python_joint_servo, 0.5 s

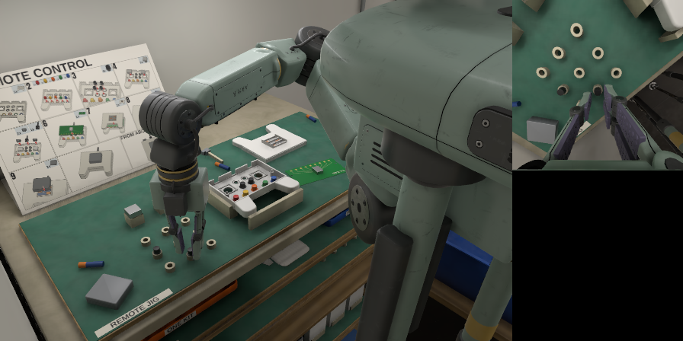R joints 23 109 -76 133 -67 87 148, 450 247 52, 0 0 -100, -59 -81 0, 20. Torso joints 582. Base. Camera -83 432 551, 72 -44 -53, -53 -85 -1
arm.servo_j([0.396, 1.897, -1.333, 2.314, -1.174, 1.524, 2.580])
arm.gripper.move(0.020)
torso.move(0.582)
base.move(0.000, 0.000, 0.000)

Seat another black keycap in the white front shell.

arm.servo_j([0.401, 1.889, -1.347, 2.325, -1.192, 1.509, 2.583])
arm.gripper.move(0.009)
